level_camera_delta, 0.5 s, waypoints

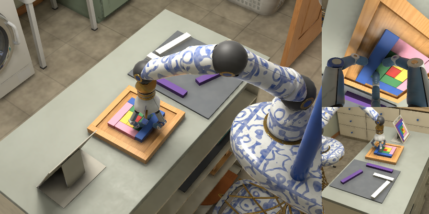R -54 1275 1040, 2 100 -2, -83 3 55, 35, tips 0 -27 133, 21 14 132, -21 14 131. Base. Camera 1315, -1 75 66, 100 1 0

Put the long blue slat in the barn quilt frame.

R500500500500500500510t500496500i506502501m495502501
